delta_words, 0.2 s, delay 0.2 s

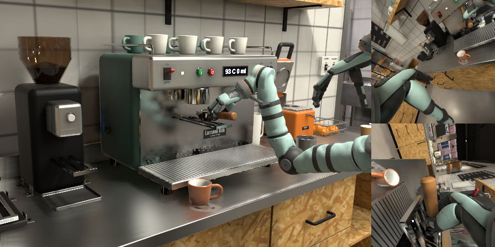R 101 231 1241, -46 82 33, -78 -20 -59, 0, tips 12 33 104, 18 41 104, 2 46 105. L 338 115 821, 0 100 0, 99 0 -12, 81, tips 13 10 103, 18 -89 104, 3 -89 105. Camera 1371, 0 20 98, 100 -2 0

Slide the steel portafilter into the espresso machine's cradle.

R left 24 down 2 away 31 tipaway 0t500526486i498488494m502488494 L right 0
